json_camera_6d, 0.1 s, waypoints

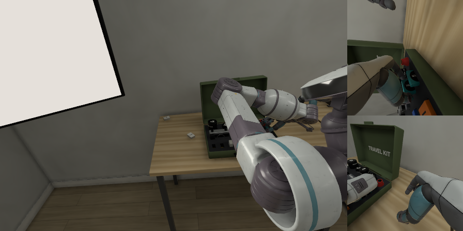R 755 -7 1144, -30 87 39, -27 -47 84, 40, tips 22 16 153, 21 99 155, 9 54 93. L 536 77 1145, -70 59 39, -3 53 -85, 28, tips 22 -25 153, 22 -92 155, 9 -56 79. Base. Camera 1601, -14 -85 -51
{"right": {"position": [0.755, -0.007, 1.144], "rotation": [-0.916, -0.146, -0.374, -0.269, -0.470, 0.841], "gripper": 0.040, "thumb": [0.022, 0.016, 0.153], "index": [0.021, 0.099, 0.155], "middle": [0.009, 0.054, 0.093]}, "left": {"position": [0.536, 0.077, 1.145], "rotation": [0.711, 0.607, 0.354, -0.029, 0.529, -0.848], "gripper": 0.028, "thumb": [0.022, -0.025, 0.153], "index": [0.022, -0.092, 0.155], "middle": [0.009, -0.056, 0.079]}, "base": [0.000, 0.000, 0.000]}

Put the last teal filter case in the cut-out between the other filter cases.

{"right": {"position": [0.755, -0.007, 1.144], "rotation": [-0.915, -0.149, -0.375, -0.268, -0.470, 0.841], "gripper": 0.040, "thumb": [0.022, 0.016, 0.153], "index": [0.021, 0.100, 0.155], "middle": [0.009, 0.054, 0.092]}, "left": {"position": [0.538, 0.085, 1.150], "rotation": [0.712, 0.607, 0.353, -0.030, 0.528, -0.849], "gripper": 0.012, "thumb": [0.023, -0.043, 0.150], "index": [0.025, -0.072, 0.151], "middle": [0.009, -0.055, 0.080]}, "base": [0.000, 0.000, 0.000]}
